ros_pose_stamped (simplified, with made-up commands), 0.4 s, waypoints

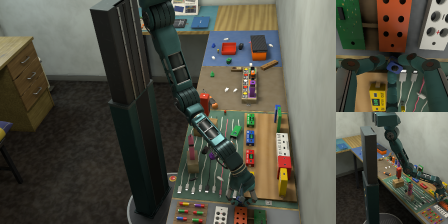R 491 -244 29, 0 0 -100, -98 21 0, 27, tips 0 -23 151, 19 11 151, -18 11 152. Base. Camera 725 -1085 1148, -41 68 -61, 89 45 -10
pose: {position: {x: 0.4912, y: -0.2441, z: 0.0295}, orientation: {x: -0.627, y: 0.779, z: -0.002, w: 0.001}}
gripper: {position: 0.0272}
thumb: {thumb_x: 0.0000, thumb_y: -0.0228, thumb_z: 0.1515}
index: {index_x: 0.0187, index_y: 0.0108, index_z: 0.1515}
middle: {middle_x: -0.0185, middle_y: 0.0107, middle_z: 0.1517}
base: {forward: 0.0000, left: 0.0000, turn_left: 0.000}

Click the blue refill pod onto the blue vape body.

pose: {position: {x: 0.4916, y: -0.2440, z: 0.0286}, orientation: {x: -0.630, y: 0.777, z: 0.000, w: -0.002}}
gripper: {position: 0.0312}
thumb: {thumb_x: 0.0000, thumb_y: -0.0228, thumb_z: 0.1525}
index: {index_x: 0.0207, index_y: 0.0118, index_z: 0.1525}
middle: {middle_x: -0.0216, middle_y: 0.0126, middle_z: 0.1529}
base: {forward: -0.0001, left: 0.0000, turn_left: 0.000}
